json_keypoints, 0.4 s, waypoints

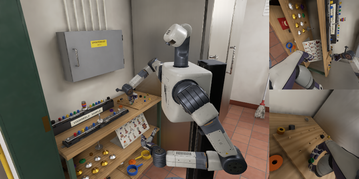R 302 -575 32, -4 -11 -99, -37 -92 12, 18, tips 15 29 124, 24 61 125, 6 63 125, -10 40 66, -21 39 60. L 215 -46 53, -29 -92 26, -64 38 66, 96, tips 15 12 123, 21 -106 124, 4 -106 125, -13 -107 122, -28 -104 102. Base. Camera 330 808 662, -4 -94 -34, -100 6 -4
{"right": {"points": [306.8, -561.8, 150.7, 308.6, -557.7, 29.4, 294.7, -592.5, 33.8], "thumb": [15.1, 29.0, 123.9], "index": [23.8, 60.7, 125.3], "middle": [6.2, 62.6, 125.0], "ring": [-9.6, 40.1, 66.3], "little": [-21.3, 39.3, 59.6]}, "left": {"points": [249.7, 65.1, 22.4, 178.0, -23.5, 91.5, 252.6, -68.0, 14.6], "thumb": [15.0, 12.0, 123.1], "index": [21.1, -105.7, 124.2], "middle": [4.0, -106.2, 125.3], "ring": [-12.6, -106.9, 121.5], "little": [-28.1, -104.4, 102.2]}, "base": [0.0, 0.0, 0.000]}

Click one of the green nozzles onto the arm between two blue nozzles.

{"right": {"points": [306.9, -561.9, 150.9, 306.5, -563.0, 30.2, 296.8, -587.3, 33.3], "thumb": [14.9, 34.3, 124.0], "index": [23.8, 53.9, 125.3], "middle": [6.1, 55.0, 125.1], "ring": [-9.7, 40.1, 66.4], "little": [-20.8, 39.4, 59.7]}, "left": {"points": [249.8, 65.1, 22.5, 178.1, -23.5, 91.7, 252.7, -68.0, 14.7]}}
